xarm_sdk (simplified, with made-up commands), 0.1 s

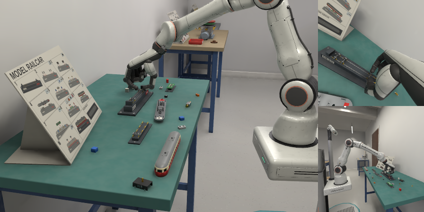R 657 -247 38, 0 0 -100, 98 -18 0, 8, tips 24 44 155, 26 85 156, 9 62 97, -14 58 86, -30 57 78. Base. Camera 486 1193 485, 6 -94 -34, -100 -6 0
arm.set_servo_cartesian([657.1, -247.4, 38.1, -180.0, 0.3, 79.6])
arm.set_gripper_position(50)
arm.move_thumb(24.3, 44.4, 154.7)
arm.move_index(25.7, 85.5, 156.4)
arm.move_middle(9.4, 62.0, 97.3)
arm.move_ring(-14.4, 58.2, 86.2)
arm.move_little(-30.2, 56.9, 78.0)
base.move(0.0, 0.0, 0.0)

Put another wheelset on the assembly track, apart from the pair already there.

arm.set_servo_cartesian([657.1, -247.2, 34.2, -179.9, 0.3, 79.2])
arm.set_gripper_position(34)
arm.move_thumb(25.1, 45.9, 153.5)
arm.move_index(26.0, 83.4, 155.6)
arm.move_middle(9.4, 61.8, 98.0)
arm.move_ring(-14.7, 58.4, 85.9)
arm.move_little(-30.3, 57.1, 78.7)
base.move(-0.1, 0.0, 0.0)
